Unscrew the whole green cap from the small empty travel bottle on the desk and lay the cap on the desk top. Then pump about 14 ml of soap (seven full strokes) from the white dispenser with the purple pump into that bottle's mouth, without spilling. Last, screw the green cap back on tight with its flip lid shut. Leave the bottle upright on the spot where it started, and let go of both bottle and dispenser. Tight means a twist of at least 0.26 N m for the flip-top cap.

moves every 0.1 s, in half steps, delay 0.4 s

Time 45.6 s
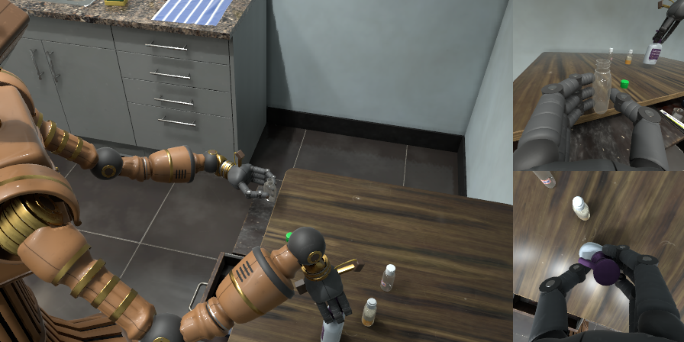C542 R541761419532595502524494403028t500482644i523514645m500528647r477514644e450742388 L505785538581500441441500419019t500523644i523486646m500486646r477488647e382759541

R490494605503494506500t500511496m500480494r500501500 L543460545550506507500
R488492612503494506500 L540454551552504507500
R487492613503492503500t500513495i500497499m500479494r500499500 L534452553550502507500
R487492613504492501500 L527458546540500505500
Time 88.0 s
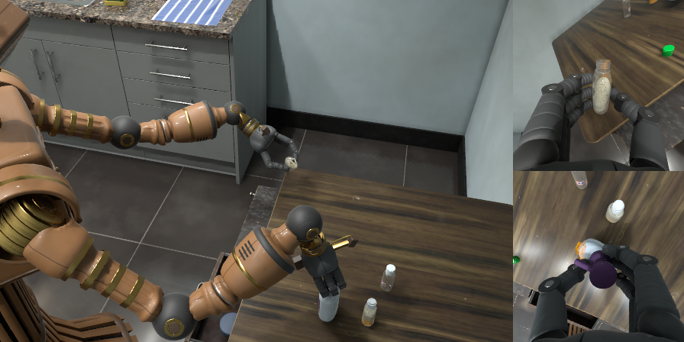C542 R540763434530595506528497404029t500479645i523515645m500525647r477516646e452747403 L522770555575547454435545439019t500523644i523486646m500486646r477488647e398737550

R500514489t500511497i500499500r500497499
R499510496t500512496r500496498
R499504499
Ri500498499r500499500
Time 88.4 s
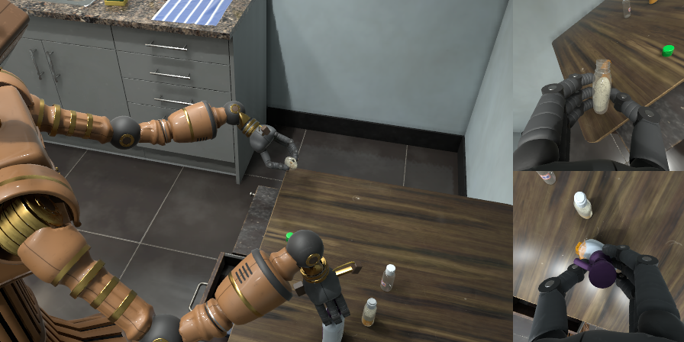C542 R540765419532595502524494403029t500479645i523515645m500525647r477517646e449744388 L521770555575547454435545439019t500523644i523486646m500486646r477488647e398737550

Rt500512496i500499499m500484495r500499500
hold
hold
hold
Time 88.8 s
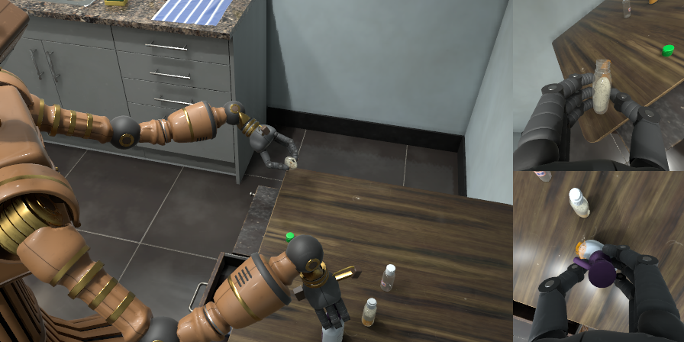C542 R540767418532595502524494403029t500478645i523515645m500525647r477514645e448744387 L521770555575547454435545439019t500523644i523486646m500486646r477488647e398737550

Rt500513496i500498500m500483495
R500502500
hold
Ri500498499
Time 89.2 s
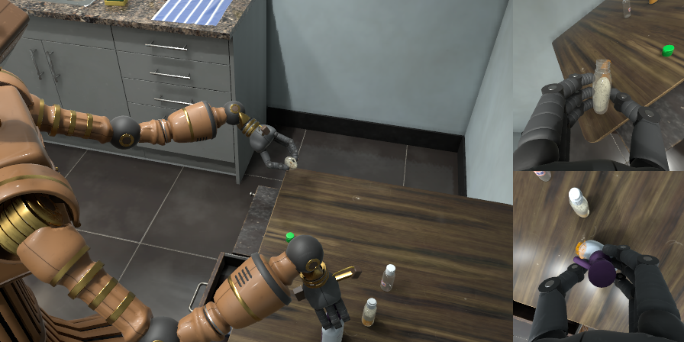C542 R540767418532595502524494403029t500478645i523515645m500525647r477514645e448745387 L521770555575547454435545439019t500523644i523486646m500486646r477488647e398737550

Rt500512496
Rm500484495r500500501
Rt500511497i500499500
R499502499 L500498500
